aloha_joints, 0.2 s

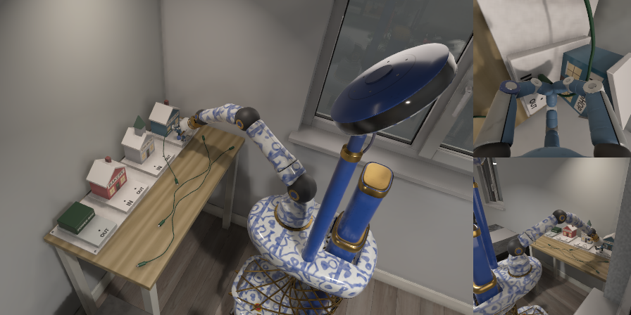R joints 15 58 -5 70 29 13 -15, 776 -216 70, 64 -15 -75, 66 -40 64, 0, tips 0 -7 131, 8 4 134, -8 3 133. Torso joints 515. Base. Camera -71 967 1277, 29 -67 -68, -88 -47 9
[0.264, 1.005, -0.087, 1.216, 0.502, 0.229, -0.259, 0.00, 0.000, -0.007, 0.131, 0.008, 0.004, 0.134, -0.008, 0.003, 0.133, 0.515, 0.000, 0.000, 0.000]

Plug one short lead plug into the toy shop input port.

[0.264, 1.010, -0.087, 1.210, 0.502, 0.231, -0.258, 0.00, 0.000, -0.001, 0.125, -0.008, -0.004, 0.121, 0.007, -0.004, 0.121, 0.515, 0.000, 0.000, 0.000]
